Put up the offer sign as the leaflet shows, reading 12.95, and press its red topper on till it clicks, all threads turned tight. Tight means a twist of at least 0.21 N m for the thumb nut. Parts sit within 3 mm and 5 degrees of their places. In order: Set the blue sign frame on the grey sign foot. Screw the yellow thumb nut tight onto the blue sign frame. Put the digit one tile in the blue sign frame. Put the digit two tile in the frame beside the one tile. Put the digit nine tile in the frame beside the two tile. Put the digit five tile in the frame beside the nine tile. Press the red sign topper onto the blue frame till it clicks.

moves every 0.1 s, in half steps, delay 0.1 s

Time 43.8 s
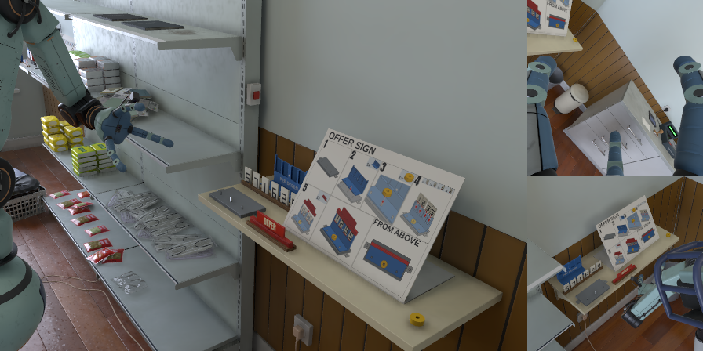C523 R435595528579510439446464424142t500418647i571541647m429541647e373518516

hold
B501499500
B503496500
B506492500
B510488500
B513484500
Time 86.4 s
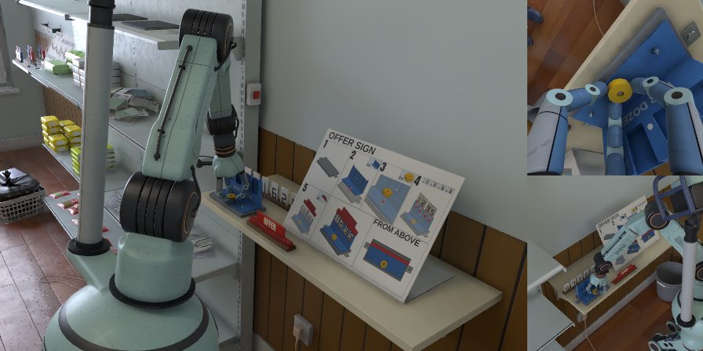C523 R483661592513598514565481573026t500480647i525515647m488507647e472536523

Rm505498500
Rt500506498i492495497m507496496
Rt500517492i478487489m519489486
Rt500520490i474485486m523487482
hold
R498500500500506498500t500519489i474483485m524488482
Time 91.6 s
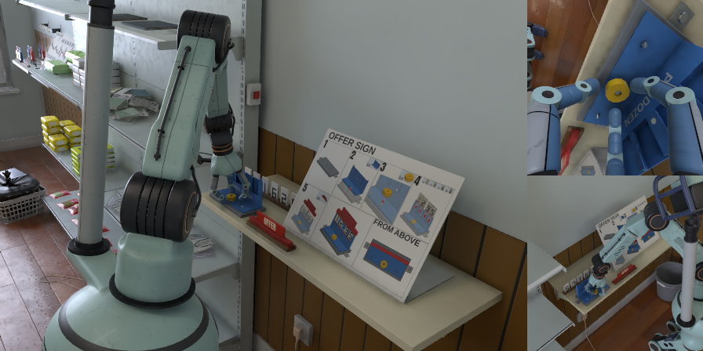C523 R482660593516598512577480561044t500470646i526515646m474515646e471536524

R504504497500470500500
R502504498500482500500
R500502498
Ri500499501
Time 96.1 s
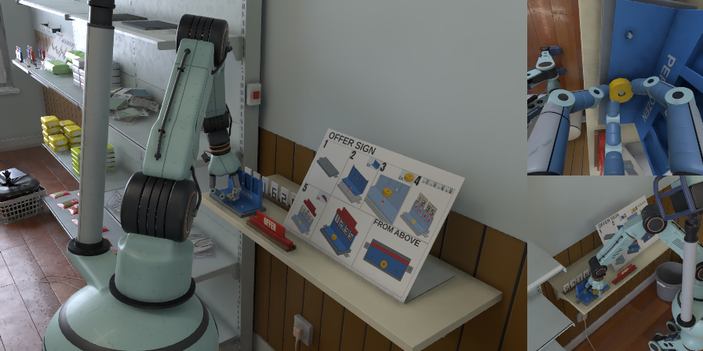C523 R481661591520598502595480522017t500486644i525515645m492501644e470539527

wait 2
Rt500519489i471483483m524490481
Rt500509496i486492495m512495493
Rt500499500i500500501m499500500
Rt500497500i502501500m498501500
Rt500496500i503502500m497502500
Rt500488501i507504500m484511501
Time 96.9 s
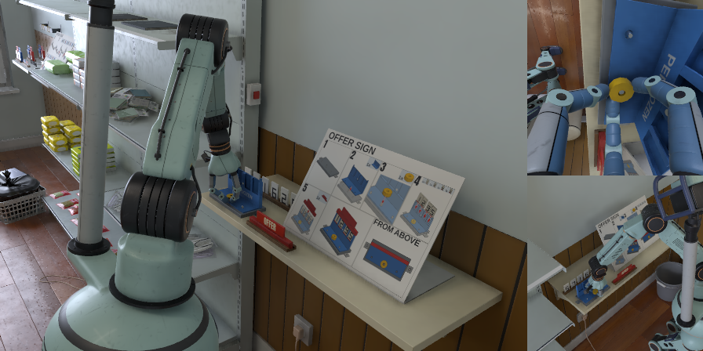C523 R481661591520598502595480522023t500483645i527516646m490502644e470539527

Rt500485501i509505500m481514501
Rt500489501i504502500m486511501
Rt500495501i499499500m494505501
R501496506502490500500t500500501i497499500
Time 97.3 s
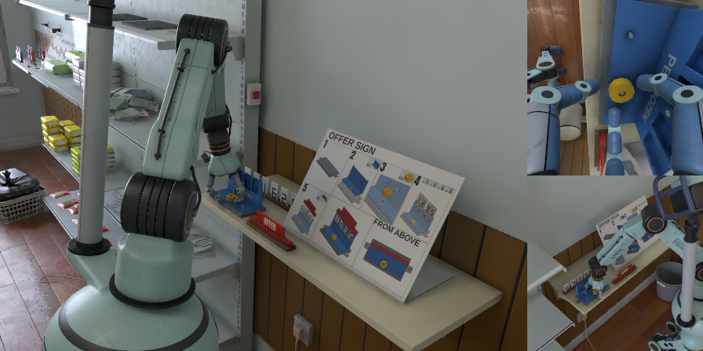C523 R481661591520598502596480522049t500470646i533519646m474514645e470539527

R502492512502478500500
R501494508502470500500i497498500
R502498502500468500500i498499500
R504500497500468500500i497498500
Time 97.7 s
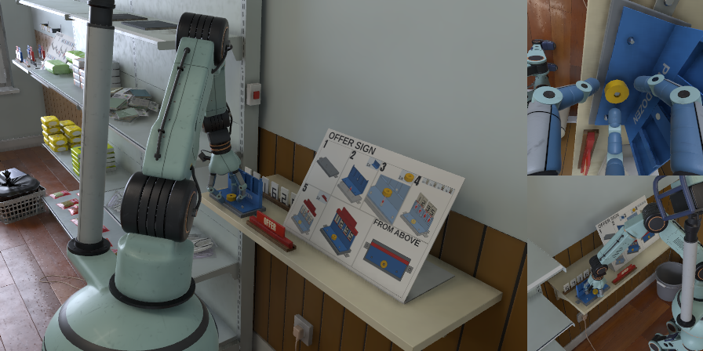C523 R482660593519598507589480541046t500470647i529517646m474514646e470538526

R504500497500466500500i497498500
R502500498500466500500
R502500498500468500500
R504502497500468500500
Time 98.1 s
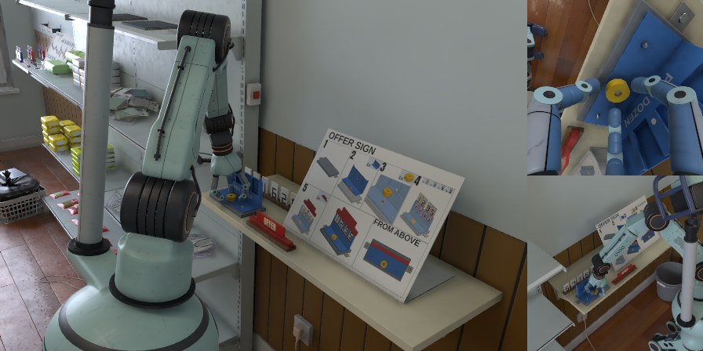C523 R482660593517598512576480561044t500470647i526515646m474514646e471536524

R506504497500468500500
R504504497500476500500
hold
hold
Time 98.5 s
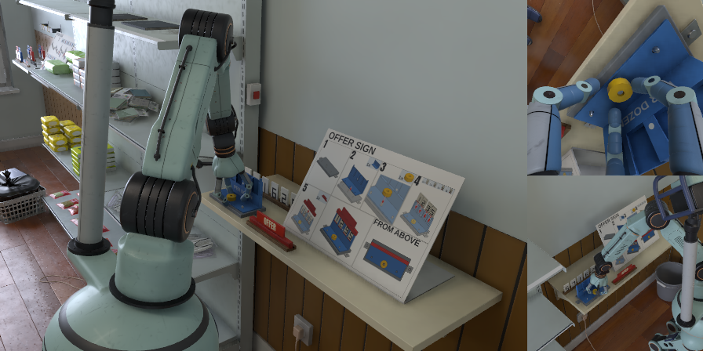C523 R483661592514598514565480573044t500470647i526515646m474514646e472536523

Rt500502500i501501501m501500501
Rt500505500m504499500
Rm504498500
Rt500501500m505498500
Rm504498500
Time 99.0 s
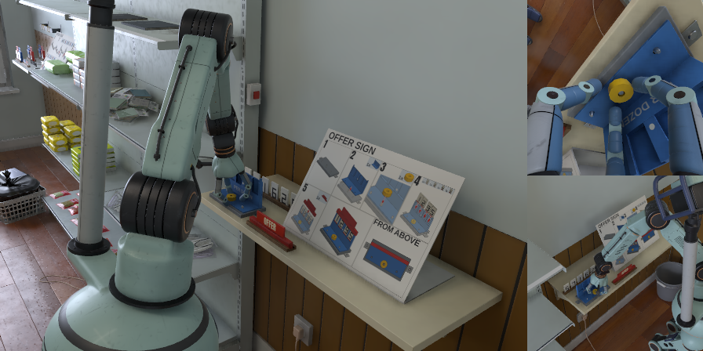C523 R483661592514598514565480573041t500473647i528516647m477513646e472536523

R500500502t500499499m504498500
Rm504497500
Rm504497500
Rm504497500
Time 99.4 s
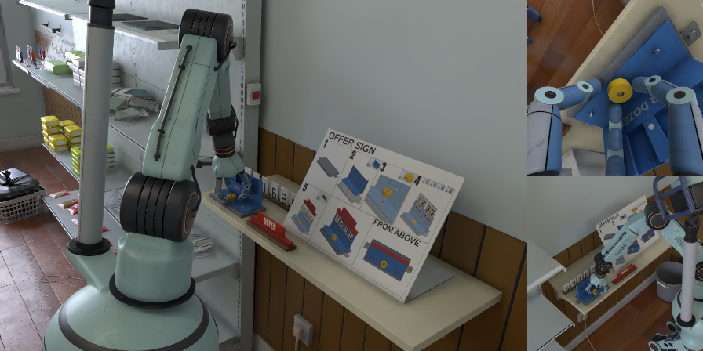C523 R483661592514598514565480573038t500472646i528516647m482510647e472536523

Rt500499500m504497500
Rm504498500
Rm505498500
Rm505498500
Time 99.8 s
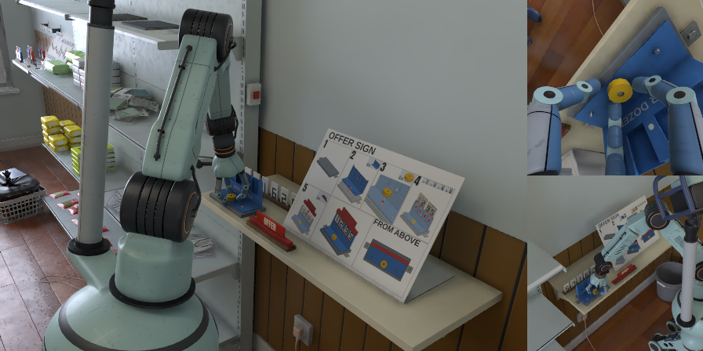C523 R483661592514598514565480573035t500471646i528516647m486508647e472536523

Rm505497500
Rm505497500
Rt500501500i496498499m503498498
Rt500509497i487492495m512493492
Rt500518493i475486488m522487483
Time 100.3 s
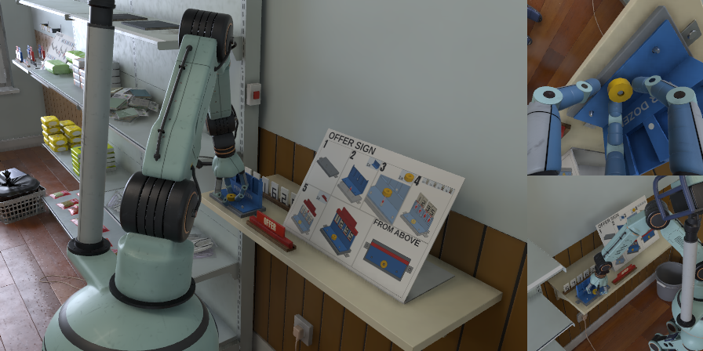C523 R483661592514598514565480573031t500472646i526515647m490506647e472536523

Rt500526487i467481479m531482472
Rt500519490
Rt500515492m530486474
R496498499500508502500m529487476
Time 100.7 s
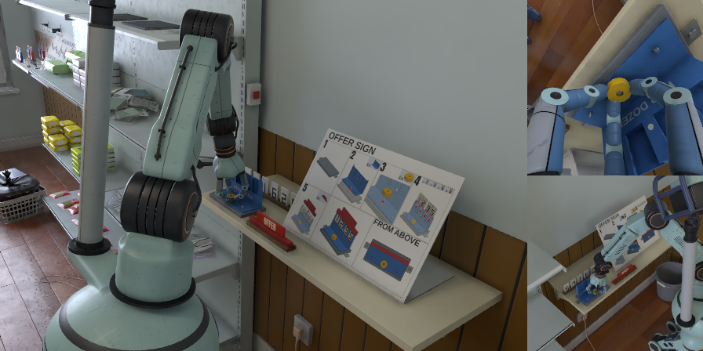C523 R483661592514598514565480573019t500483642i523513645m492502645e472536524

R494498499500522502500
R492498499500530500500
R490498502500530500500
R490498504500530500500
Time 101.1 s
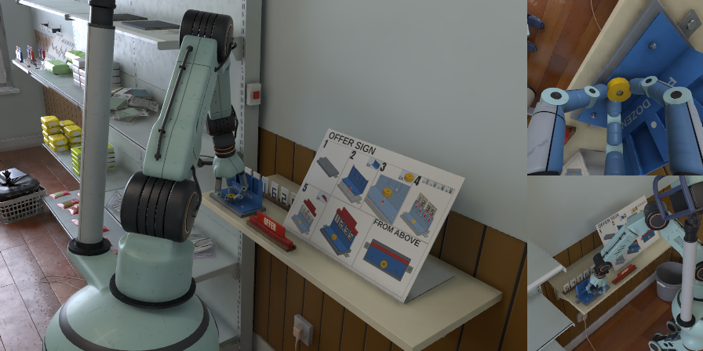C523 R483661592516598512576480562019t500483642i524512645m492503645e472537524

R490498504500532500500
R491498506500532500500i466486480m529485475
R491498506500530500500
R491498508502522500500i465488480m529483474
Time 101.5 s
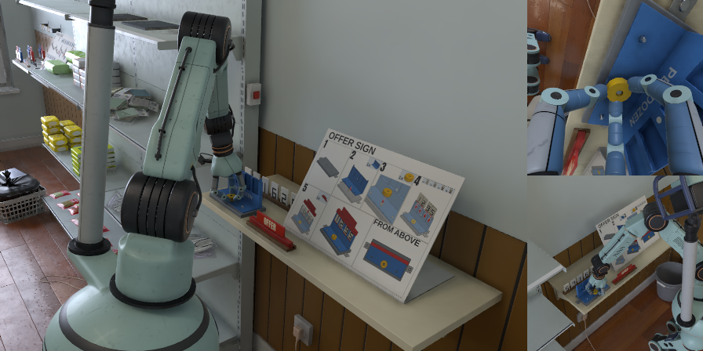C523 R482661592519598508588480544020t500483642i525510645m493505645e471538526

hold
Rt500514493i464489480m529482474
hold
R498500502500500500500
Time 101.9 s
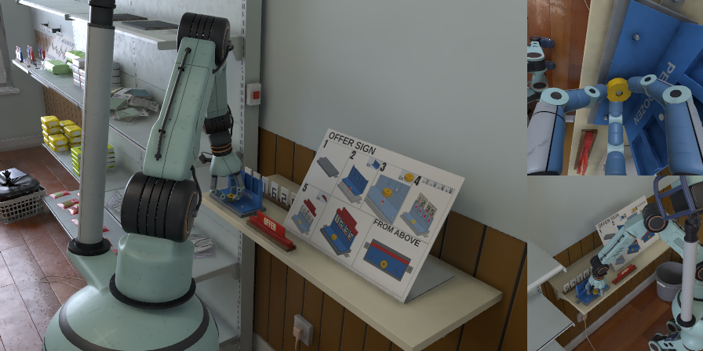C523 R482661592519598507590480538020t500483642i525510645m492505646e470538526

Ri464490479m529482473
hold
Ri463491479
hold
R500500500500500500500
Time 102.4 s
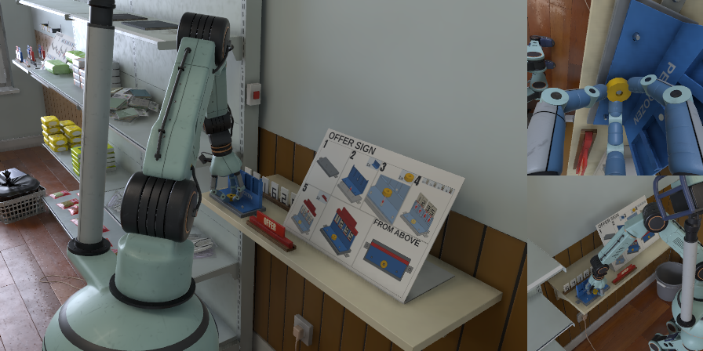C523 R482661592519598507590480539020t500483642i525511645m492505645e470538526

Ri462492479m528481473
hold
hold
Rt500508496i477491489m519488486
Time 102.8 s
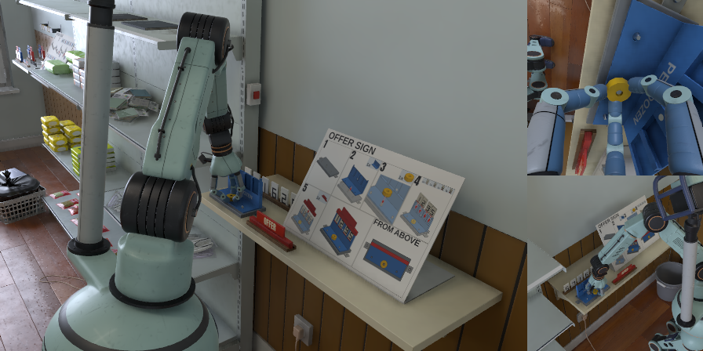C523 R482661592519598507590480540020t500482643i525510645m492505645e471538526

Rt500501499i496499499m504498498
Rt500498500i501501500m499501500
Rt500497500i502502500m497502500
Rt500497500i502502500m497501499
Ri501502500
Rt500499500
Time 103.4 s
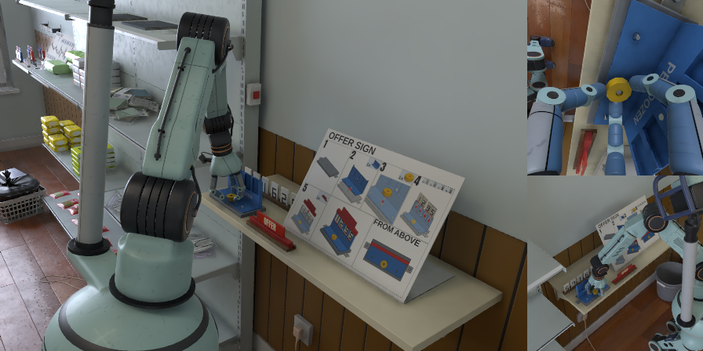C523 R482661592519598507590480539027t500478643i528512646m489506645e471538526

Rt500499502i498501500m489506501
R498492500502498500500t500497503i496500501m487507502
R492472503506490501500t500496503i496500501
R490454504509478503500t500496502
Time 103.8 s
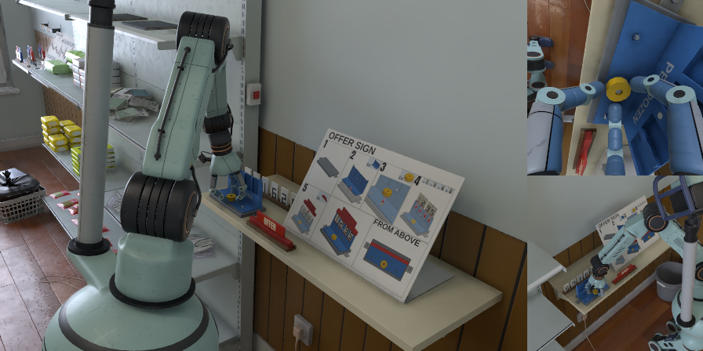C523 R482660592519598508589479540035t500476645i526513646m480511646e470537526

R494448501509472503500t500497501i499501500
R500450500511468502500t500503501i495498500m505497500
R504454501511468502500m505497500
R511456502511468502500t500505500i495498500m505497500
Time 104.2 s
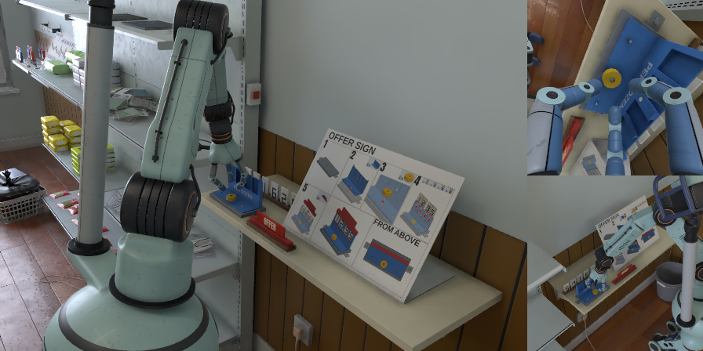C523 R481648593514597521577477559032t500476647i522512647m480512647e471529515

R515462506511466502500t500505500i495498500m503498500
R520468509511466504500t500505498i494497497m507496497
R526472512511468504500t500502500i498499500m501499500
R531478515511468502500i499499500
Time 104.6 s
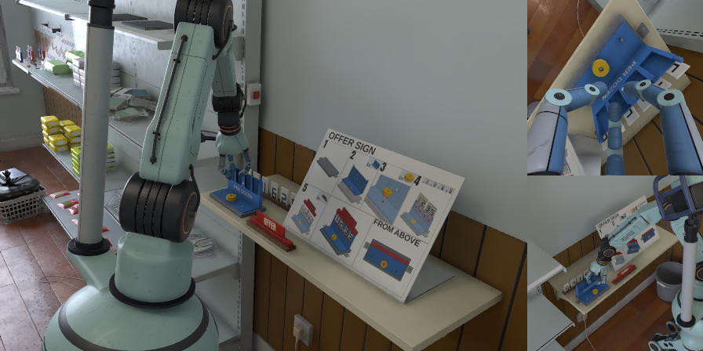C523 R485640595504595531562473574021t500481646i516510645m485508646e474526508

R533484515511466502500
R535490516511466502500m499501500
R537494516511468502500
R537498516511466502500
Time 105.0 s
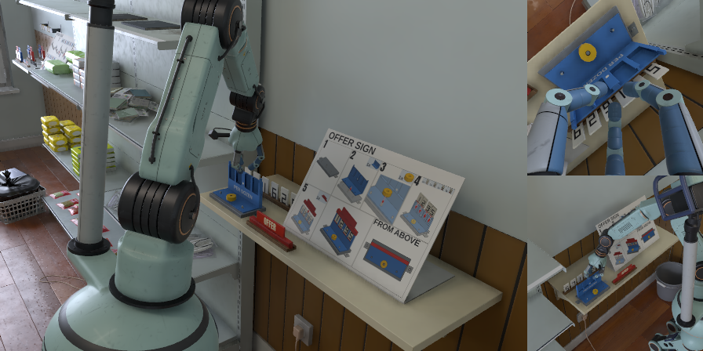C523 R492637599494592538543468585023t500480647i517510646m483509646e478527508

R537502516511466502500
R538504518512466502500
R540508520512466502500
R542512519511466502500
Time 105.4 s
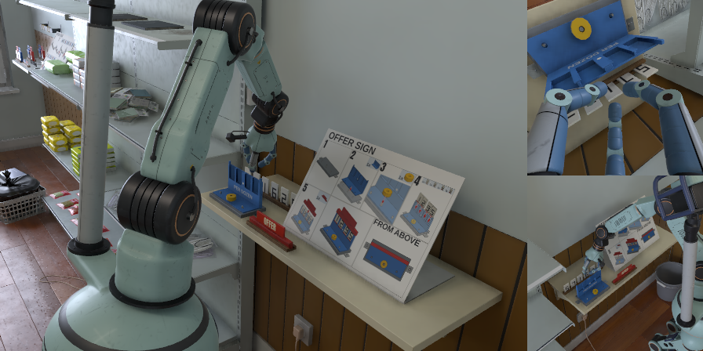C523 R499638602483589542524462589023t500480647i517510646m483510646e483529510

R544518521511468502500
R540524520512470500500
R529532513510472500500
R517530507506480501500
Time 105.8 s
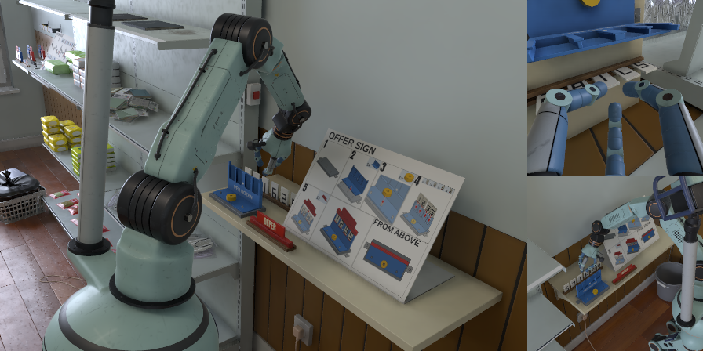C523 R508643607470585544501454589023t500480647i517510646m483510646e493539517

R509516503504490501500
R502504502
hold
hold
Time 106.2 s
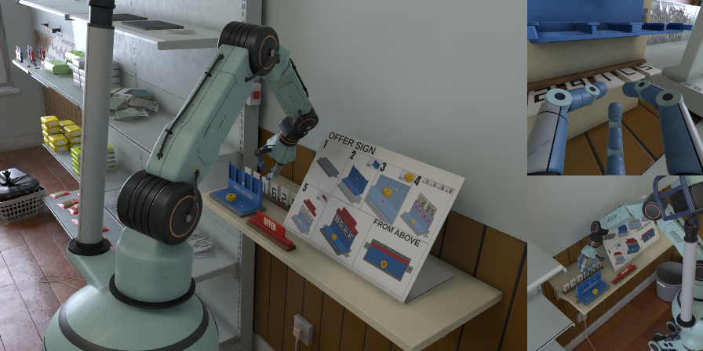C523 R509645608468584544497452588023t500480647i517510646m483510646e495541519

R497508505
R495516507
R494524511
R492526515
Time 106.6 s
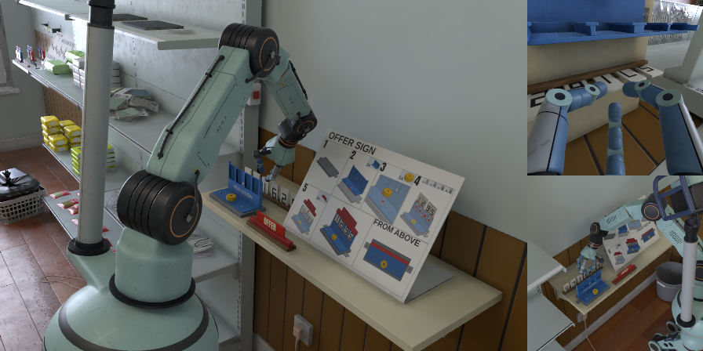C523 R508648609468584544497453588023t500480647i517510646m483510646e495543520

R492526515498500500500
R492524512
R495520507
R497514505
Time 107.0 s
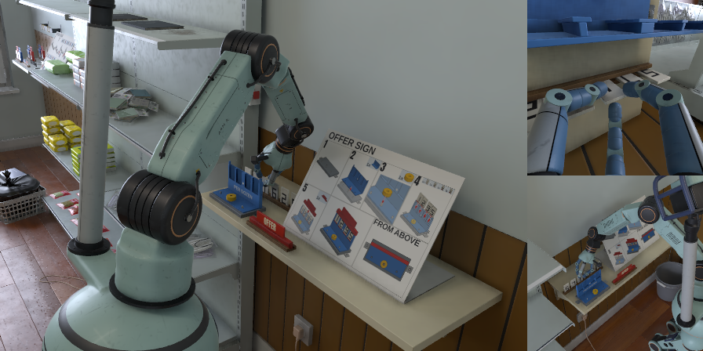C523 R506654612468584543497453588023t500480647i517510646m483510646e495546524

hold
hold
Rt500505500i496498500m504498500
hold
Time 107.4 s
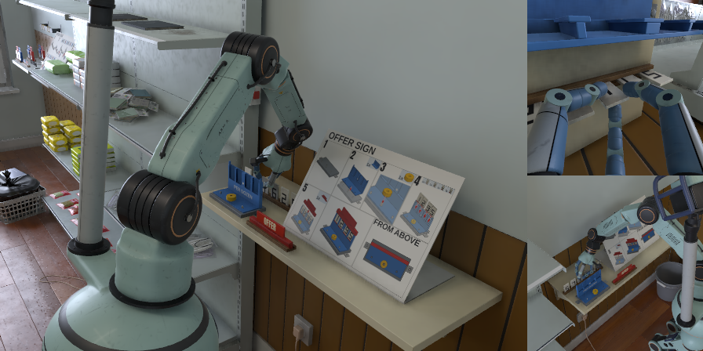C523 R506654612468584543497453588023t500480647i517510646m483510646e495547524

Rt500505500i496498500m504498500
Rt500505500i496498500m504498500
Rt500505500i496498500m504498500
Rt500505500i496498500m504498500
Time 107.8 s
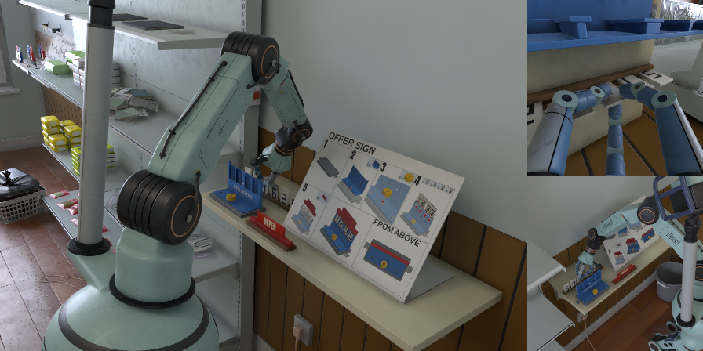C523 R506654612468584543497453588010t500488647i511507647m488507647e495547524

Rt500505500i496497500m504497500
Rt500500499i496497500m500500499
Rt500499499i495497499m500500499
Ri494497499
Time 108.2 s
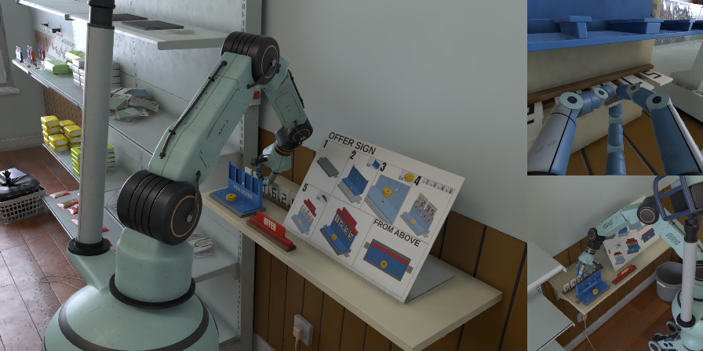C523 R506654612468584543497453588007t500489647i508504647m488507647e495547524

Rt500507498i493496496m509494496
Rt500517491i481490486m522487486
Rt500525484i472485474m532482475
Rt500526482i470484472m533481472
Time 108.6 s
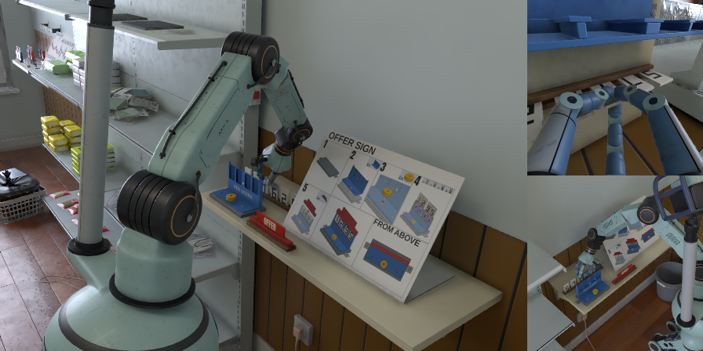C523 R506654612468584543497453588001t500492646i506502646m490506646e495547524

hold
R500500500t500524484
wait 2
R500474500
R500446500
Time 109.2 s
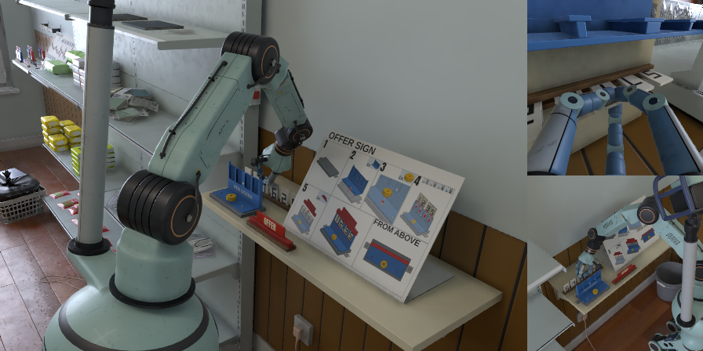C523 R506654612468584543497453588000t500493645i505502645m490506646e495546523

R496418501
R490402500500500500500
R474400500500502500500
R454412502
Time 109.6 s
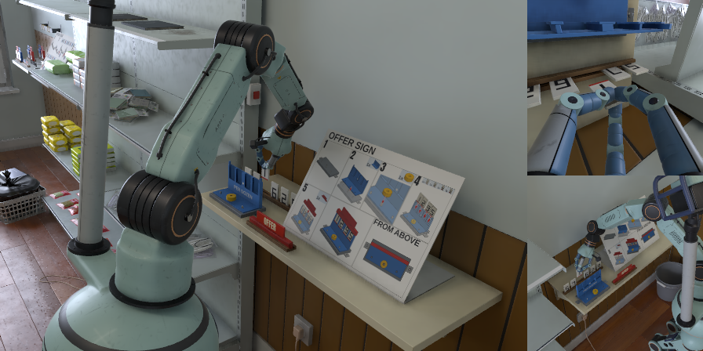C523 R505635612468584544498453588000t500493645i505502645m490506646e490537516

R427436502500502500500
R411462503
R415486502
R429506502498500500500
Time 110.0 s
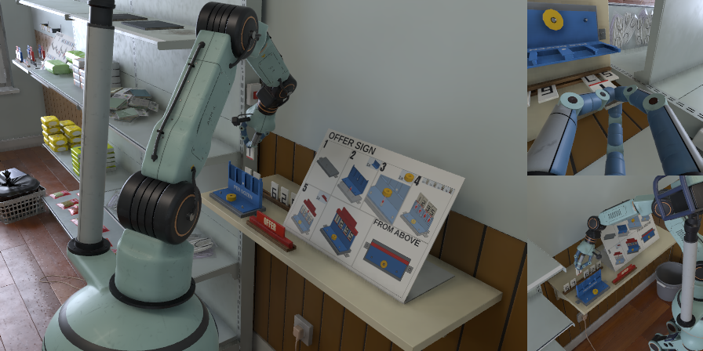C523 R489623612469584544499453588000t500493645i505502645m490506646e481530511

R458520501
R484524501
R498516500
hold
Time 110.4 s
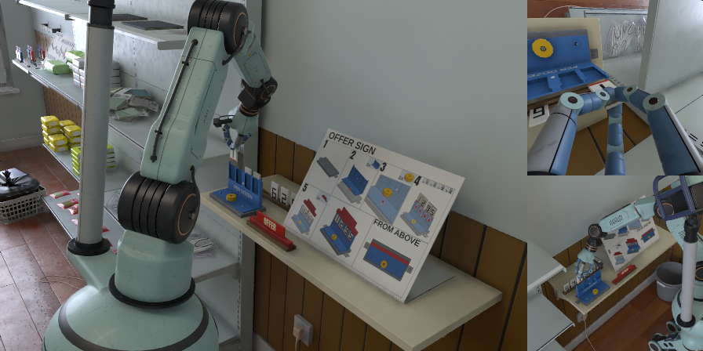C523 R481627612469585543499454589000t500493645i505502645m490506646e479530512

hold
hold
R498502500
R498504502502500500500
R498506502
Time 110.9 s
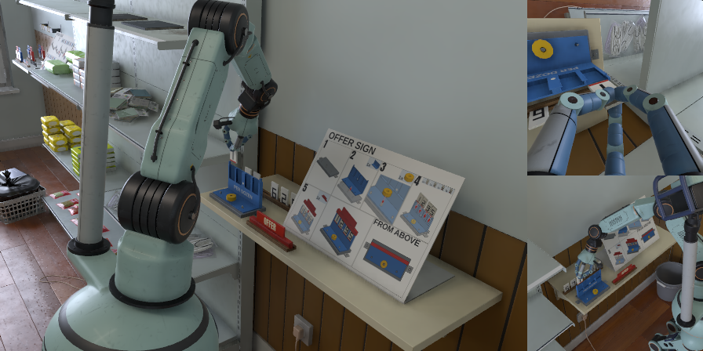C523 R481628612469585544499454589000t500493645i505502645m490506646e480530513

R500508500
R500510500
R500510500
R500508500
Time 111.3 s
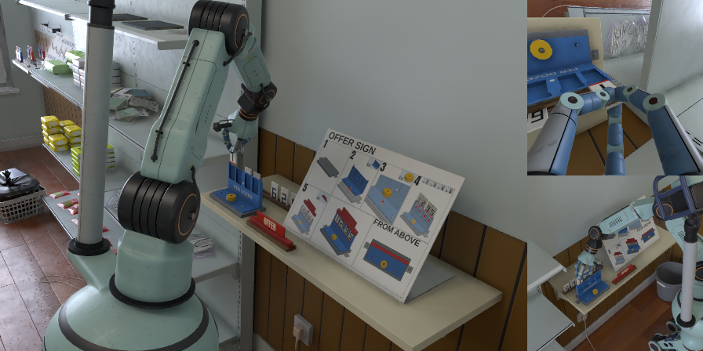C523 R481629613469584544499453588000t500493645i505502645m490506646e480531513

hold
R500500500
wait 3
R500502500
R500504500
